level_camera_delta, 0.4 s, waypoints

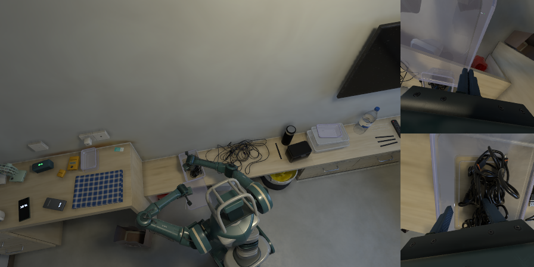R -217 1949 822, -14 98 13, 84 5 54, 70. L -231 1805 559, -4 99 14, -96 0 -29, 1. Base. Camera 1998, -6 86 50, 100 7 0

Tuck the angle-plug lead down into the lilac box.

R502511500499501498502 L500500501500500500499 B500500500
